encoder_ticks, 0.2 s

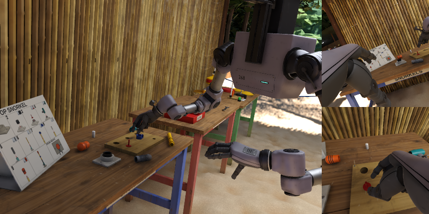R joints -29 31 119 -13 -68 123, 361 -461 105, 54 14 -83, 6 -99 -12, 11, tips 15 28 124, 22 65 126, 5 43 74, -11 40 66, -27 37 59. L joints -13 32 101 -72 57 108, 389 182 202, 17 -64 -75, -52 59 -62, 96, tips 15 12 123, 26 -105 124, 5 -106 125, -16 -106 122, -40 -102 103. Torso joints 489. Base. Camera 1113 832 587, -55 -80 -22, -83 54 11
1716,2404,3400,1906,1276,3450,11,15,28,124,22,65,126,5,43,74,-11,40,66,-27,37,59,1904,2415,3200,1231,2694,3281,96,15,12,123,26,-105,124,5,-106,125,-16,-106,122,-40,-102,103,489,0,0,2048

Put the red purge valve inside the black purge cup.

1703,2409,3399,1899,1244,3496,11,15,28,125,22,65,126,5,43,74,-11,40,65,-27,37,59,1905,2416,3200,1231,2694,3281,96,15,12,123,26,-105,124,5,-106,125,-16,-106,122,-40,-102,103,489,0,0,2048
